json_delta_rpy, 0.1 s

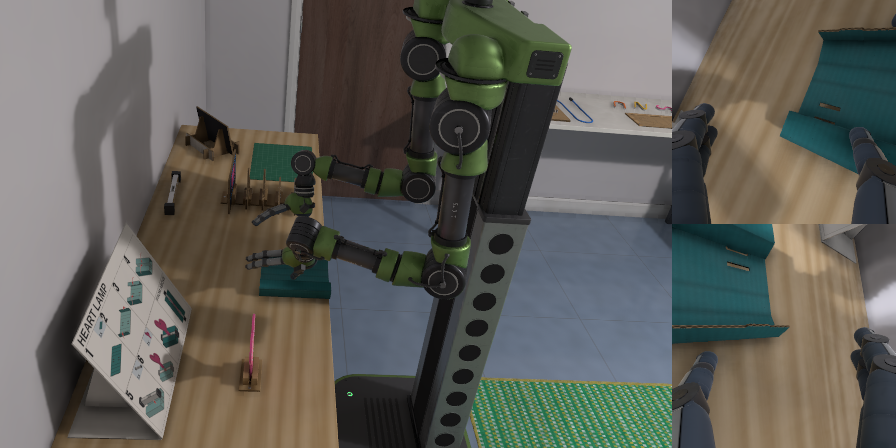R 441 -177 78, 57 45 -69, 78 -3 62, 126, tips 0 -75 145, 12 74 147, -12 74 147. L 444 13 94, 58 -43 -70, -82 -30 -49, 126, tips 0 75 146, 12 -74 147, -12 -74 147. Base. Camera 443 1379 1098, -10 -85 -53, -99 5 10

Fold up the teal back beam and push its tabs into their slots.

{"right": {"position": {"x": -0.1, "y": -0.6, "z": -0.2}, "rotation": {"roll": 0.2, "pitch": 0.0, "yaw": 0.2}}}
